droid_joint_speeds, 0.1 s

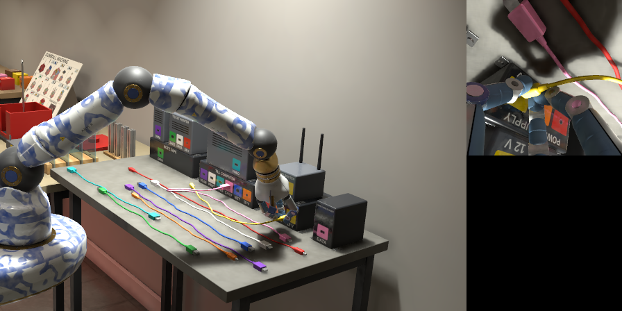R joints 39 45 9 74 22 46 -157, 643 -271 37, 44 16 -88, -34 94 -1, 11, tips 0 -23 145, -5 -2 143, -12 -5 149. Torso joints 413. Base. Camera -424 -1419 653, 59 75 -28, 80 -60 6

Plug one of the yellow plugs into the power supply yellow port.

[-0.04, 0.07, -0.01, -0.11, -0.02, 0.03, 0.05, 0.73, 0.000, 0.000, 0.000, 0.000, 0.000, 0.000, 0.000, 0.000, 0.000, 0.000, 0.000, 0.000, 0.00]
